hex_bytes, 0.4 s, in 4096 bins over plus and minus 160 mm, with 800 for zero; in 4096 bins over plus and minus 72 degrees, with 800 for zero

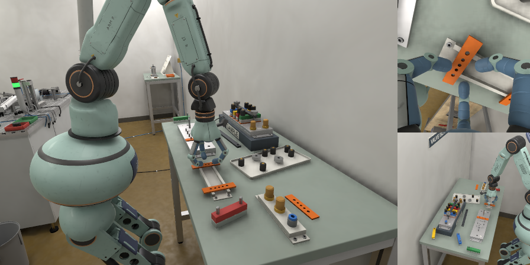R 10 364 683, 0 100 0, 24 0 -97, 38, tips 0 -27 132, 23 13 132, -23 14 132. Base. Camera 390, -2 35 94, 100 4 0

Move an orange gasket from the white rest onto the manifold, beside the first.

7F5802836800800800AC58007CC80083481C8057C7818805800800800
